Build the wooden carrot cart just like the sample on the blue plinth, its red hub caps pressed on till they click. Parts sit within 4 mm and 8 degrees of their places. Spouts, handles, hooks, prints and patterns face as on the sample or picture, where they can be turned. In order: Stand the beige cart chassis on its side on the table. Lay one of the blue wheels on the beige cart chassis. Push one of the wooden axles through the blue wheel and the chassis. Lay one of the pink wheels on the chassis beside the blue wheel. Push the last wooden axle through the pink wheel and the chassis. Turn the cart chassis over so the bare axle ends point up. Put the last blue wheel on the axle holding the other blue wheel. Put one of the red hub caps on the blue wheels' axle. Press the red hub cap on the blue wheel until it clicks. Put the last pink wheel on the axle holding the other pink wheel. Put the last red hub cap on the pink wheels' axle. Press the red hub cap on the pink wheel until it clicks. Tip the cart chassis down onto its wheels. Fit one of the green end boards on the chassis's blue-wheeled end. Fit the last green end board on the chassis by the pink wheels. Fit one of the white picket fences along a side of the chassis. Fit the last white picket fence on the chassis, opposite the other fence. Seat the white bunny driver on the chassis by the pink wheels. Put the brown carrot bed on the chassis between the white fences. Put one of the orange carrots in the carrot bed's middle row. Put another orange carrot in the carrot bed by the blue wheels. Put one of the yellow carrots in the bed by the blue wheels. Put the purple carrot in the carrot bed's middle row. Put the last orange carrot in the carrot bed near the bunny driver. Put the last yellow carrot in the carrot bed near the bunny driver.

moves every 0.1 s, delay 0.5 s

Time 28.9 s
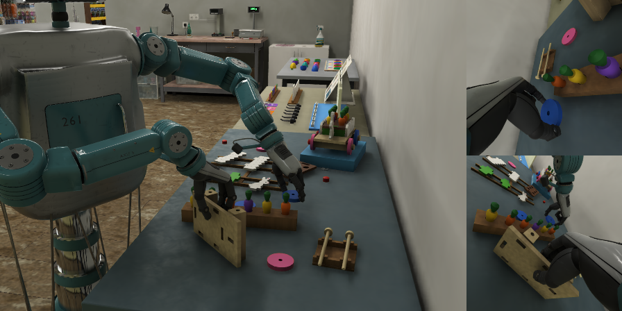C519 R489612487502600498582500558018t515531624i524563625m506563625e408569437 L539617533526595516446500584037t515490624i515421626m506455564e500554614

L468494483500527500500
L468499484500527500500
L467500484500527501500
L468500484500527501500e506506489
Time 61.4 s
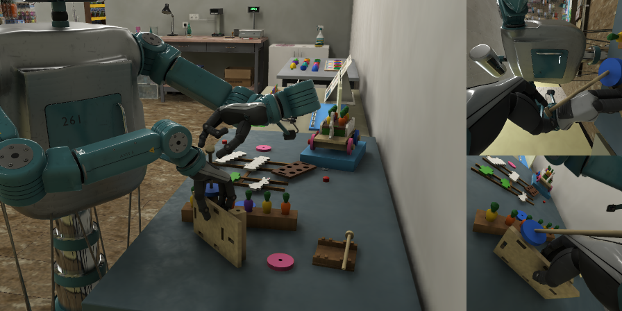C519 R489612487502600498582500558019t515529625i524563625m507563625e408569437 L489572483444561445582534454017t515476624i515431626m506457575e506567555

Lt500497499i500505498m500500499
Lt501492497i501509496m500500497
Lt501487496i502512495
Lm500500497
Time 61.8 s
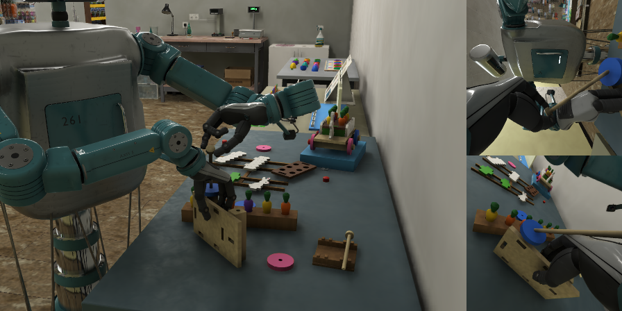C519 R489612487502600498582500558019t515529625i524563625m507563625e408569437 L489572483444561445582534454008t515470625i516438626m506457575e506567555

Lm500500497
Lm500500497
Lm500500497
hold
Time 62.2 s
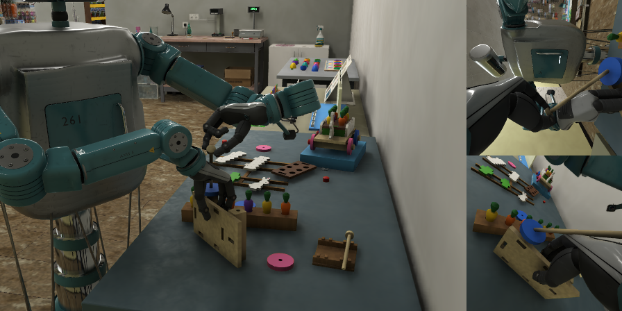C519 R489612487502600498582500558019t515529625i524563625m507563625e408569437 L489572483444561445582534454007t515471624i516440625m506456573e506567555

Lm500500497
hold
Lm500500497
hold
Lm500500497
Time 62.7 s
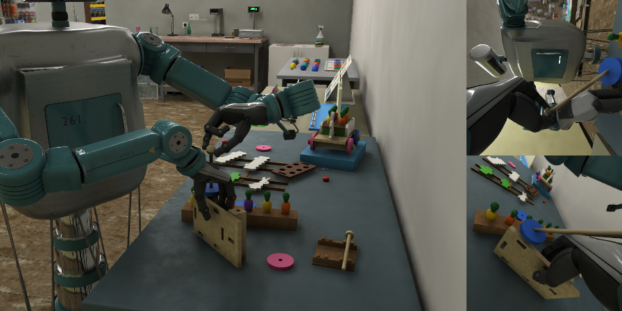C519 R489612487502600498582500558019t515529625i524563625m507563625e408569437 L489572483444561445582534454007t515470624i516441625m506456568e506567555

hold
hold
L499498504496500500500e502500508
L499496509493500500500
L499495514490500499500
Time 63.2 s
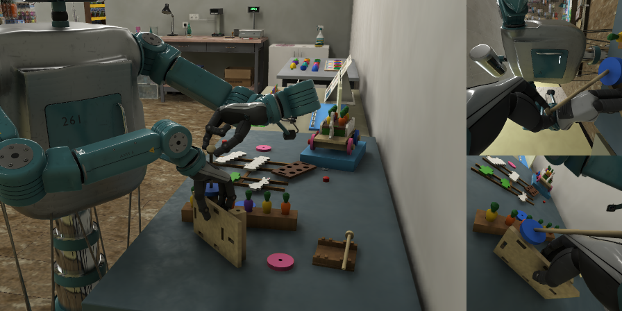C519 R489612487502600498582500558019t515529625i524563625m507563625e408569437 L489572483444561445582534454007t515470624i516441625m506456564e506567555

L499494517487500499500
L500494518486500499500
L500494519486500500500
L499495519485500500500
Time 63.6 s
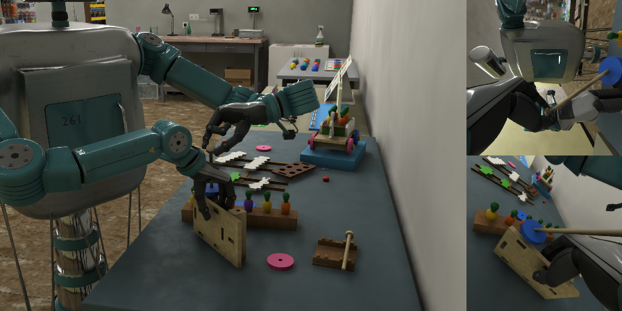C519 R489612486502600498582500558019t515529625i524563625m507563625e407569437 L489571484444559442582532453007t515470624i516441625m506456563e506567556

L498497519485500499500
L499498519485501499500
L499499520486501499500
L499501520486500500500
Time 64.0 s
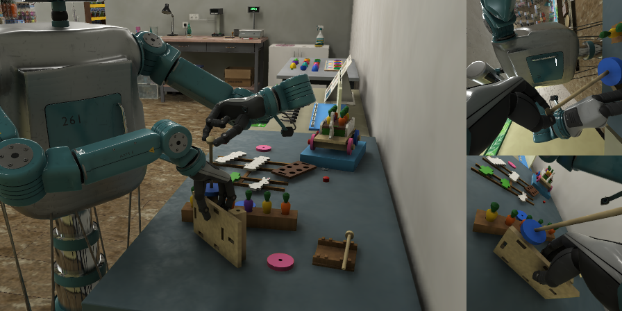C519 R489612487502600498582500558019t515529625i524563625m507563625e407569437 L488568491445549432583522448007t515470624i516441625m506456563e506570565

L499501518486500500500
L499501513490500499500
L499501508494501500500
L500501504497501500500e500499506
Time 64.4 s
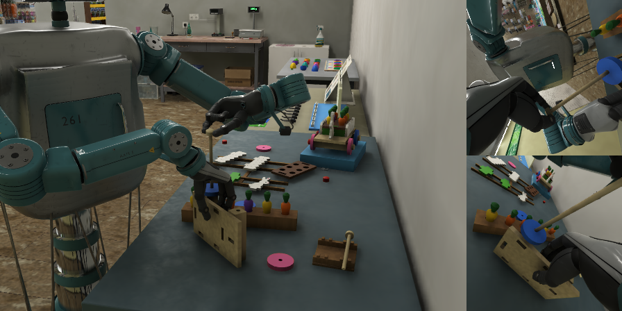C519 R489612487502600498582500558019t515529625i524563625m507563625e407569437 L488567499445534424583509445007t515470624i516441625m506456563e504574576

hold
hold
hold
hold
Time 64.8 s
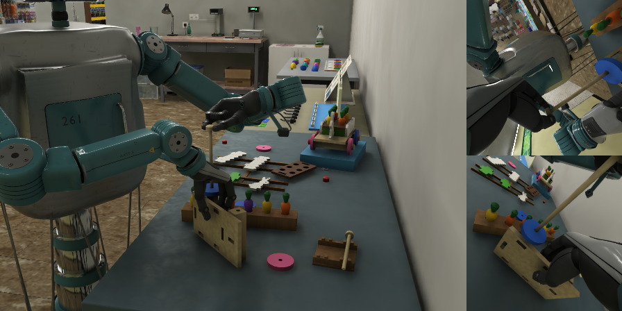C519 R489612487502600498582500558019t515529625i524563625m507563625e407569437 L487566505446521419583498444007t515470624i516441625m506456563e500578584

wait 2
L499500498
L499500496501500501500
L499500496
L499500497
L499500498
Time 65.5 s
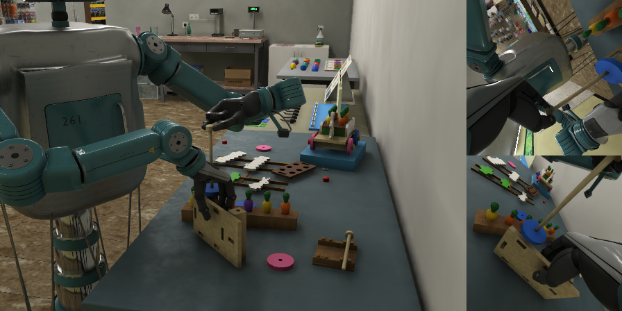C519 R489612487502600498582500558019t515529625i524563625m507563625e408569437 L487566506445520419583498444007t515470624i516441625m506456563e500577586

hold
hold
hold
hold
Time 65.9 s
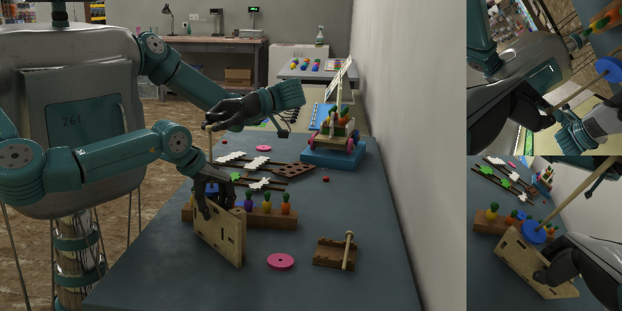C519 R489612487502600498582500558019t515529625i524563625m507563625e408569437 L487566505445520419583499444007t515470624i516441625m506456563e501577585

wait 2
Lt503481494i503517494m500499501
Lt504474490i504523490
Li504524490m500499500
L500501500500500501500t503474490i504525489
L501501500498500502500
L501501501497500503500
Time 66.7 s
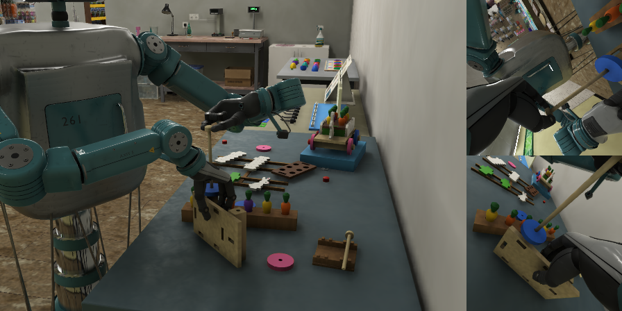C519 R489612487502600498582500558019t515529625i524563625m507563625e408569437 L487566504445520419583499444007t515470624i516441625m506456563e501578584

L500501501497500502500
hold
hold
hold
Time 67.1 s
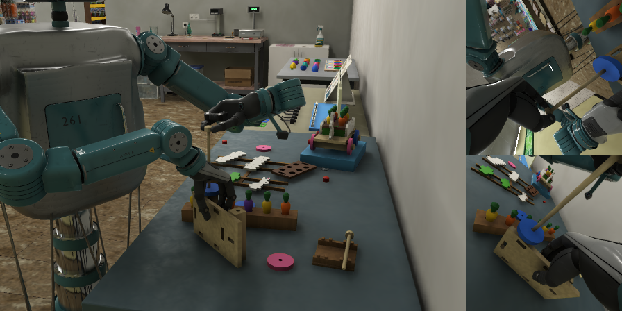C519 R489612487502600498582500558019t515529625i524563625m507563625e408569437 L487567504445518419583499444006t516469624i516440625m506455563e500578584

hold
hold
hold
L501500499499500498500
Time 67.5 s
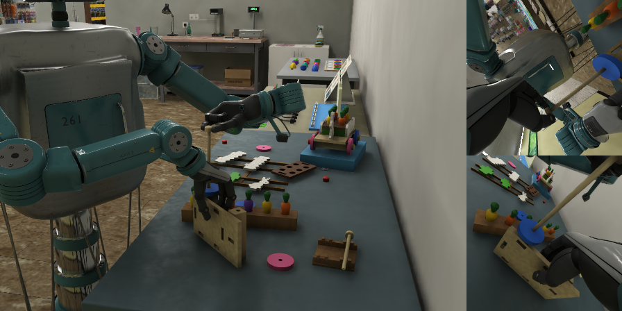C519 R489612487502600498582500558019t515529625i524563625m507563625e408569437 L487567505445515418583499444006t516469624i516440625m506455563e499579585

L501499499499500497500
hold
hold
hold
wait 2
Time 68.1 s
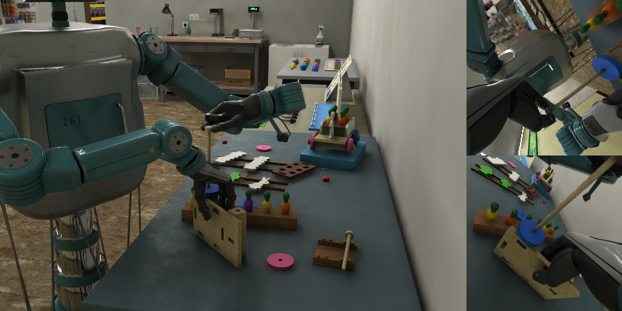C519 R489612487502600498582500558019t515529625i524563625m507563625e408569437 L487567504445515418583497444006t516469624i516440625m506455563e500579584

hold
hold
L500501500500500499500
L500501500500500498500
L500501500
hold
Lt502475490
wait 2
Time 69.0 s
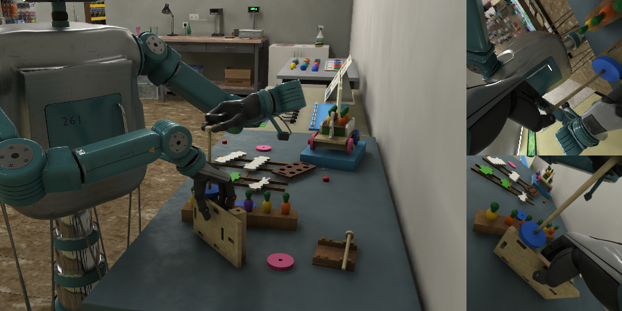C519 R489612487502600498582500558019t515529625i524563625m507563625e408569437 L487567504445516418583496444006t516469624i516440625m506455563e500579584

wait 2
L500500501
L500500502
L500500502
hold
L500501500
L500502500
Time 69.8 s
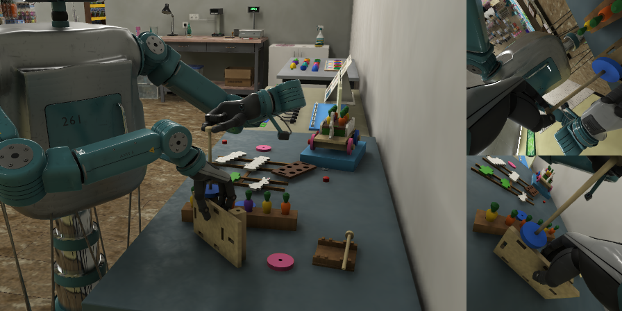C519 R489612487502600498582500558019t515529625i524563625m507563625e408569437 L487567504445517418583495444006t516468624i516440626m506455563e500578584

L500503500
L500503500
hold
hold
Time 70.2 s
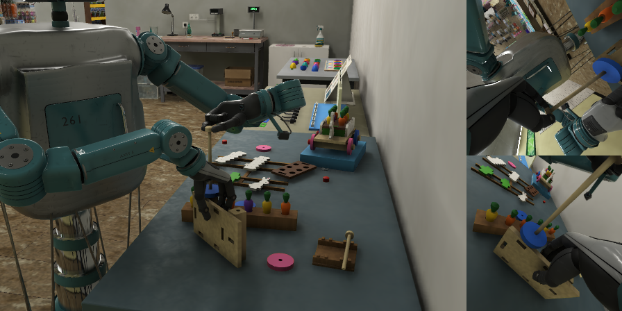C519 R489612487502600498582500558019t515529625i524563625m507563625e408569437 L487567505445517418583495444006t516468624i516440626m506455563e500578585

hold
L500502500
hold
hold
hold
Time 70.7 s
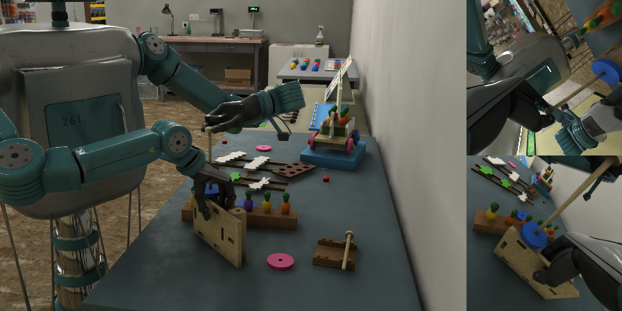C519 R489612487502600498582500558019t515529625i524563625m507563625e408569437 L487568505445517418583495444006t515468624i515440626m506455563e499579585

L501500500
L500499500
L500497500
L500496500
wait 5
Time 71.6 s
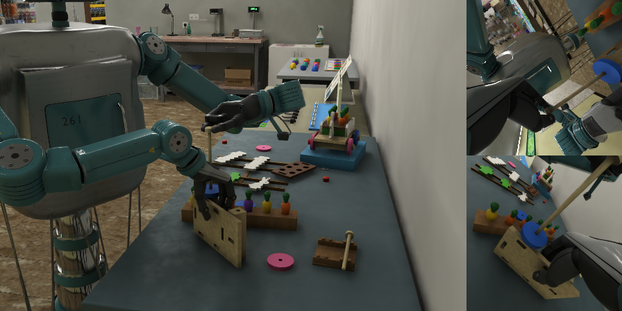C519 R489612487502600498582500558019t515529625i524563625m507563625e408569437 L487567505445517418583495444006t515468624i516440626m506455563e500578585

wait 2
L500500499503500500500
L500500498504500501500
L500500499503500501500
hold
L500501500
L500503500
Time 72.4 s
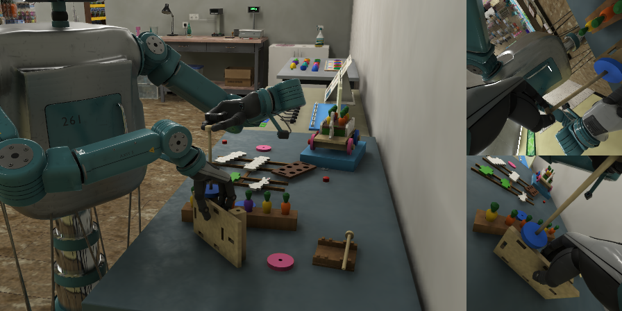C519 R489612487502600498582500558019t515529625i524563625m507563625e408569437 L487567505445517418583496444006t515468624i516440626m506455563e500578585

L500505500
L500505500
hold
hold
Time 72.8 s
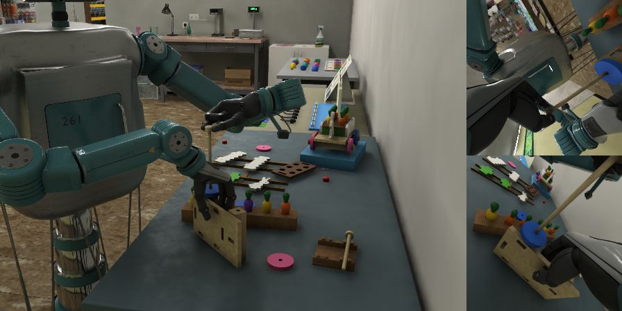C519 R489612487502600498582500558019t515529625i524563625m507563625e408569437 L487567505445520419583498444006t515468624i516440626m506455563e500578584

hold
hold
hold
hold
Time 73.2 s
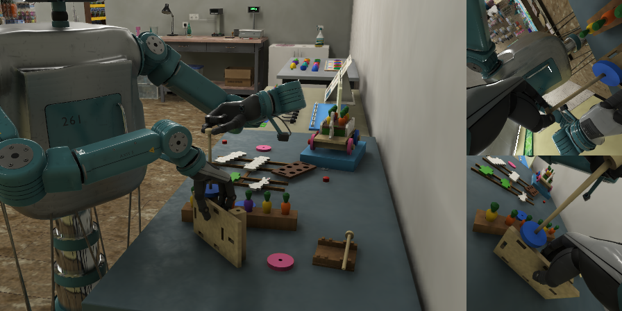C519 R489612487502600498582500558019t515529625i524563625m507563625e408569437 L487568505445520419583498444006t515468624i516440626m506455563e500578584

hold
L500503499
L500506499501500500500
L500512499
L500517500
L500520500
L500521500
L500521500e496504503
L500520500e497503503
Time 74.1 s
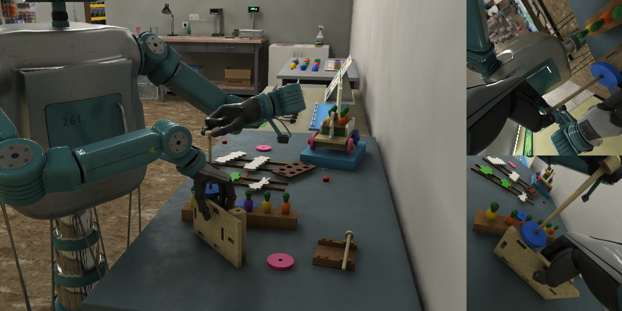C519 R489612487502600498582500558019t515529625i524563625m507563625e408569437 L487571504445520419583499444006t515468624i516440626m506455563e499579584

L500520500
L500521500
L500521500
L500520500
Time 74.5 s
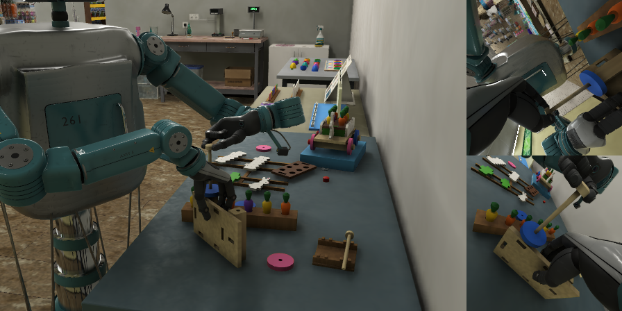C519 R489612487502600498582500558019t515529625i524563625m507563625e408569437 L487580504445520419583499444006t515468624i516440626m506455563e497582585

L500520500
L500520500
L500514500
L500508500
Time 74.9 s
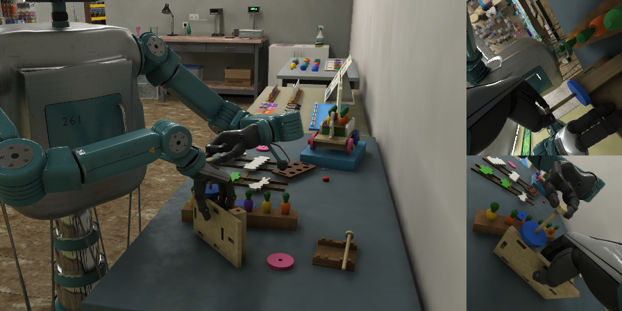C519 R489612487502600498582500558019t515529625i524563625m507563625e408569437 L487588504445520419583499444006t515468624i516440626m506455563e495584585

L500504500
hold
hold
hold
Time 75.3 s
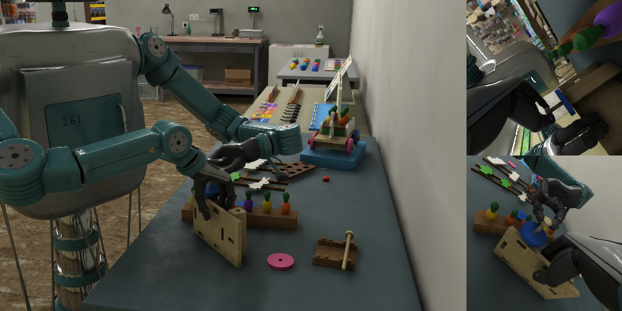C519 R489612487502600498582500558019t515529625i524563625m507563625e408569437 L487596504445520419583499444006t515468624i516440626m506455563e494586585

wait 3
Lt501487496i502514495
Lt499500500i500501500
Lt500501500i500499500
Lt500501500i500499500
Lt501501500i500498500
Lt501502500i500498500
Lt500508500i499491499m500502503
Lt500506500i500492499m500501504
Lt500503500i500495500m500501508
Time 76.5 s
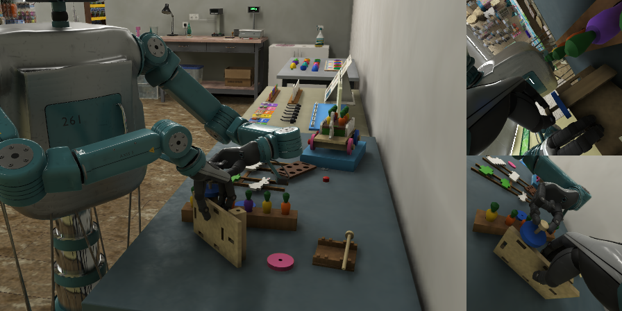C519 R489612487502600498582500558019t515529625i524563625m507563625e408569437 L487597504445520419583499444009t515471624i515438626m506455563e493586584

hold
Lm500500506
Lm500500502
L502499503m500500502
L505497507
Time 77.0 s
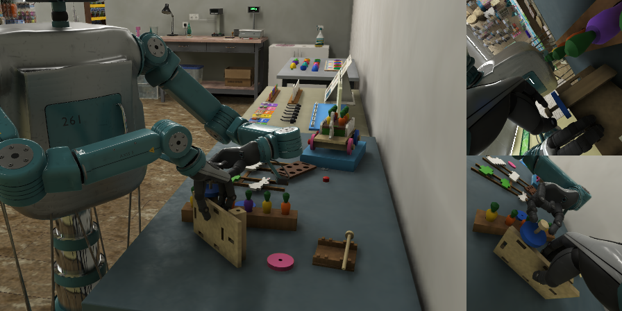C519 R489612487502600498582500558019t515529625i524563625m507563625e408569437 L487597504445520419583499444018t515477624i515431625m506456566e493586584

L510493514
L514489519
L519488521503497501500t500506500i500495500
L524489520507493502500t500511500i500489500e508485517
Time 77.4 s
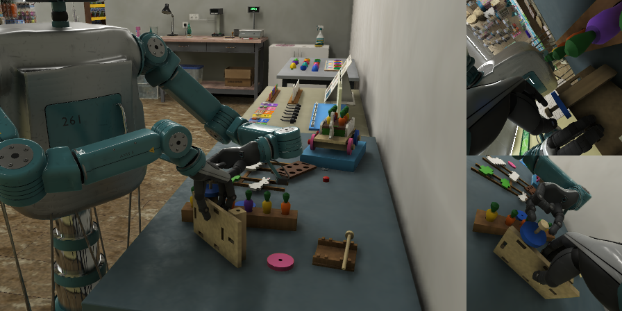C519 R489612487502600498582500558019t515529625i524563625m507563625e408569437 L487597504445520419583499444019t515477624i515429626m506457573e493586584

L528496515511489504500t500516500i500485500e508485515
L529505507515485505500t500515500i500485500
L527511499518482505500
L524513494519481505500
